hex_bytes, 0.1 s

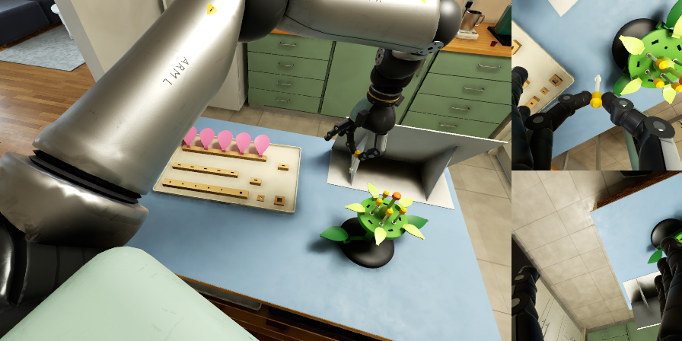R 538 235 53, 0 100 0, -83 0 55, 126, tips 0 -75 145, 23 74 147, 0 74 147, -23 74 147. L 252 430 450, -2 100 -1, 54 0 -84, 8, tips 0 14 144, 23 -78 145, 0 -12 146, -23 -82 143. Base. Head 34 48. Camera 716, 0 74 67, 100 0 0

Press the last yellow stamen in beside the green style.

8027FA8018008008000008008008008008008008008008008008008008849477A57FB7F6871FFF800800800800800800800800800800800800800800800800800
